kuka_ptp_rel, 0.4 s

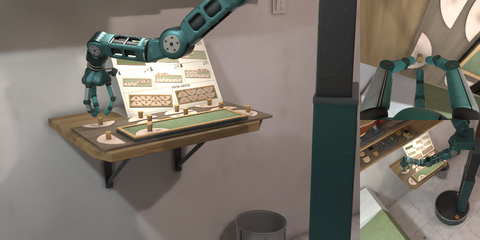R joints 3 43 53 -28 -67 -133, 650 -74 60, -1 0 -100, -71 71 1, 28, tips 0 -22 153, 20 11 153, -19 11 152. Torso joints 770. Base. Camera -154 1396 459, 32 -91 -26, -95 -32 -3

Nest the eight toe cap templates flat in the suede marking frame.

PTP_REL {A1 0.06, A2 0.33, A3 -1.49, A4 -0.20, A5 1.03, A6 0.53}
